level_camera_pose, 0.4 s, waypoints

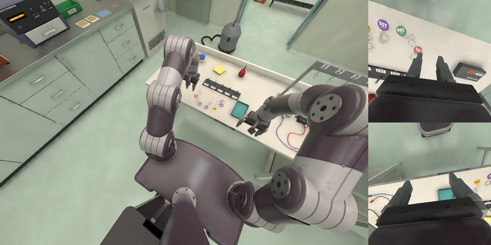R 344 616 260, 0 100 0, -85 0 53, 94. L 45 667 596, 0 100 1, -90 -1 43, 37. Camera 763, 0 90 44, 100 0 0
R586654315500600500415500553094 L511667399500600501410499543037

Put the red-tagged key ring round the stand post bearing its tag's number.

L530680414501600502408500538032
